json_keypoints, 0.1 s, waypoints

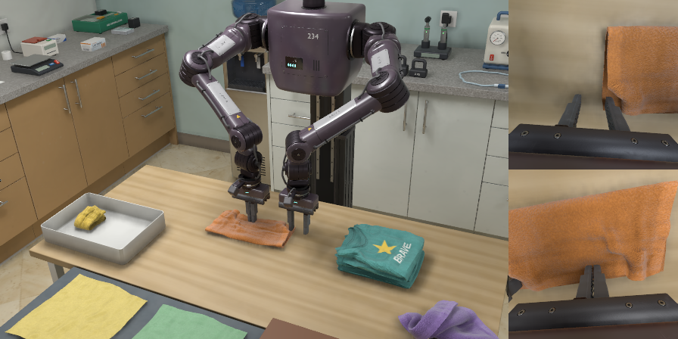R 463 -39 19, 0 0 -100, 0 -100 0, 2. L 451 117 15, 0 0 -100, 0 -100 0, 38. Base. Camera 1732 708 985, -76 -44 -47, -47 88 -5
{"right": {"points": [462.7, -39.2, 138.9, 462.9, -28.0, 18.9, 462.9, -49.7, 18.9]}, "left": {"points": [450.2, 117.3, 135.3, 450.8, 87.8, 15.4, 450.6, 145.8, 15.2]}, "base": [0.0, 0.0, 0.000]}

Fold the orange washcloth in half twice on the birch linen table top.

{"right": {"points": [463.1, -52.1, 137.2, 463.3, -38.6, 17.3, 463.2, -64.6, 17.2]}, "left": {"points": [451.0, 117.2, 134.3, 451.0, 87.6, 14.4, 450.7, 145.7, 14.2]}, "base": [-0.7, 0.0, 0.000]}
